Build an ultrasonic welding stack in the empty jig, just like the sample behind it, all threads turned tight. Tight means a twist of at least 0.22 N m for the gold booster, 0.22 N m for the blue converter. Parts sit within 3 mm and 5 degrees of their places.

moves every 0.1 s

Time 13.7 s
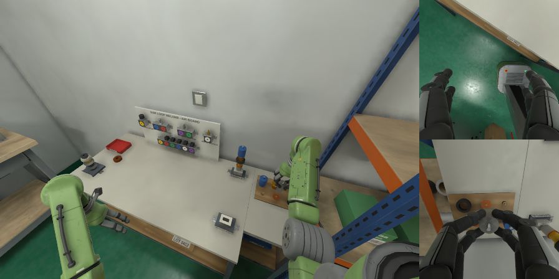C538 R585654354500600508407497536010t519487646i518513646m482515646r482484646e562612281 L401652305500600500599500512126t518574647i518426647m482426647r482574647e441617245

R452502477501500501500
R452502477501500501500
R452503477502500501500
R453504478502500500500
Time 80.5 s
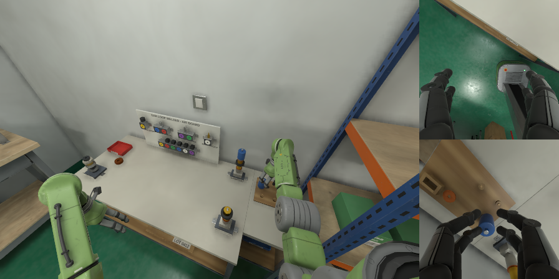C538 R583674371499600499413499450027t519479647i518521647m482522647r482478647e563608297 L401651305500600500599500512126t518574647i518426647m482426647r482574647e441615245

R551517510502465500500e526498519
R549517507501465499500e526501516 Le499500501
R545514505501467499500
R533510502502474499500
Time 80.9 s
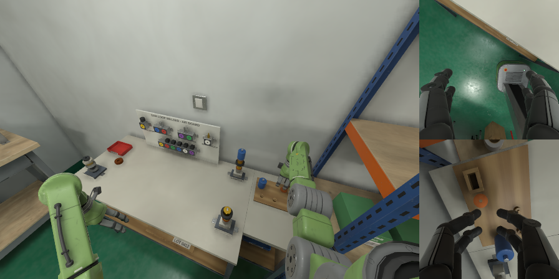C538 R604681375499600498450498414027t519479647i518521647m482522647r482478647e574606305 L401651305500600500599500512126t518574647i518426647m482426647r482574647e441615244

R520506500502483499500e511502504 Le500499501
R508503499501491499500e504504502
Re501502501
hold
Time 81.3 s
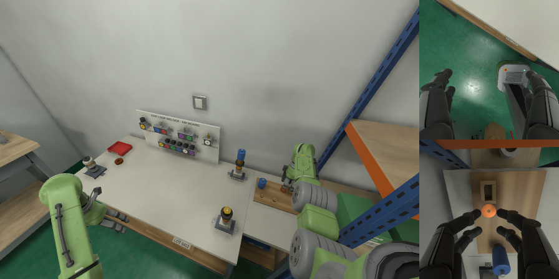C538 R610683375500600500465499406027t519479647i518521647m482522647r482478647e577606307 L401651305500600500599500512126t518574647i518426647m482426647r482574647e441615244

hold
hold
R500499499
R500502499
